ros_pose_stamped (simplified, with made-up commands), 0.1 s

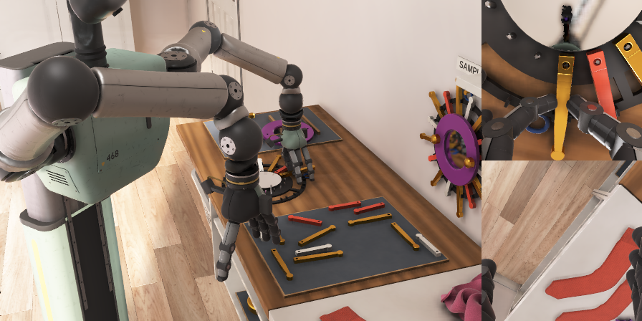R 479 -74 269, 0 0 -100, 0 100 0, 126, tips 0 -75 145, 23 74 147, 0 74 147, -23 74 147. L 145 691 24, 3 -2 -100, -87 49 -3, 7, tips 0 14 144, 23 -77 145, 0 -11 146, -23 -78 145. Base. Camera 1048 -889 939, -52 74 -43, 83 56 -4
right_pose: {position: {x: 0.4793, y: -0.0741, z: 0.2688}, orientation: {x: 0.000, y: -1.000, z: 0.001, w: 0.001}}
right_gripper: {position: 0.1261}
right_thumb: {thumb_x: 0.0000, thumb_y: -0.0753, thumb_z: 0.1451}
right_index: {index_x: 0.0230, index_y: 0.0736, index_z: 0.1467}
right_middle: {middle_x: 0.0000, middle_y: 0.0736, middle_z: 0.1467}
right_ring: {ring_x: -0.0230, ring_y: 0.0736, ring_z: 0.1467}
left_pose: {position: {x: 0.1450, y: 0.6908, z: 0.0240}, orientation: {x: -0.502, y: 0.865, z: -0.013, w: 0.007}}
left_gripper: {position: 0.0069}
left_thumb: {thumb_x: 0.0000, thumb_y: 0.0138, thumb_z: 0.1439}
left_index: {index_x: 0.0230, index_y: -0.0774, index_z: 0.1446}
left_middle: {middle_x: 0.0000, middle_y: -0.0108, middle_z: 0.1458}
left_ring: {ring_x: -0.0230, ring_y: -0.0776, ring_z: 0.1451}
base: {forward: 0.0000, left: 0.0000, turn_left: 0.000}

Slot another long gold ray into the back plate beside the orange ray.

right_pose: {position: {x: 0.4794, y: -0.0740, z: 0.2688}, orientation: {x: 0.000, y: -1.000, z: 0.001, w: 0.001}}
left_pose: {position: {x: 0.1451, y: 0.6905, z: 0.0234}, orientation: {x: -0.502, y: 0.865, z: -0.013, w: 0.007}}
left_gripper: {position: 0.0000}
left_thumb: {thumb_x: 0.0000, thumb_y: 0.0093, thumb_z: 0.1424}
left_index: {index_x: 0.0230, index_y: -0.0775, index_z: 0.1445}
left_middle: {middle_x: 0.0000, middle_y: -0.0043, middle_z: 0.1433}
left_ring: {ring_x: -0.0230, ring_y: -0.0775, ring_z: 0.1452}
